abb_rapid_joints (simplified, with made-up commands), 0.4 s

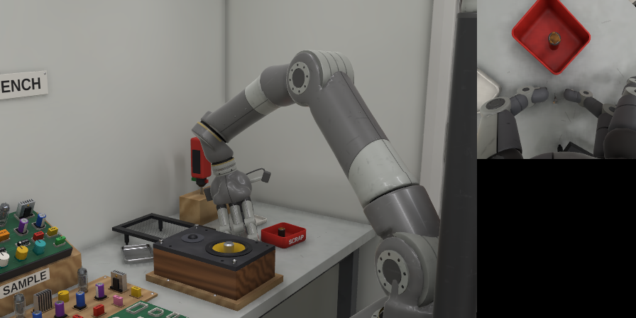R joints 19 41 7 79 -44 90 -162, 608 -201 806, -27 -15 -95, -62 78 5, 25, tips 0 -26 157, 30 125 157, 0 23 160, -30 122 159. Torso joints 573. Base. Camera -342 869 1341, 66 -72 -23, -74 -68 1
MoveAbsJ [18.7,40.7,6.8,78.8,-43.6,89.7,-161.8], v10, fine, tool0;
g_MoveTo 24.9;
Set_thumb [0.0,-25.7,157.1];
Set_index [30.3,124.7,157.0];
Set_middle [0.0,22.5,159.7];
Set_ring [-30.3,122.1,159.4];
Set_torso [572.7];
Set_base [0.0,0.0,0.0];

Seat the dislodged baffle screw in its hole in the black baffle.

MoveAbsJ [18.6,40.4,6.7,78.7,-43.7,90.2,-162.1], v20, fine, tool0;
g_MoveTo 25.5;
Set_thumb [0.0,-26.3,158.2];
Set_index [30.3,124.1,157.2];
Set_middle [0.0,21.5,159.7];
Set_ring [-30.3,125.1,156.4];
Set_base [0.2,0.0,0.0];
